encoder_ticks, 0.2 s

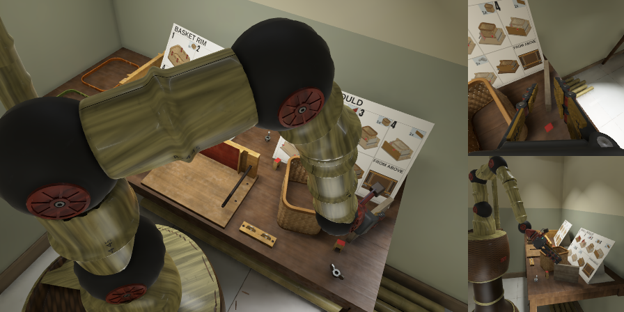R joints 6 -4 70 91 -27 -29 -166, 644 -7 135, 75 14 -65, 17 -99 -1, 38. Torso joints 288. Base. Camera 65 -248 869, 34 57 -75, 90 -44 6
2121,2001,2845,3085,1735,1723,163,38,288,0,0,2048

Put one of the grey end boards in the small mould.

2118,2023,2854,3056,1751,1716,148,38,288,0,0,2048
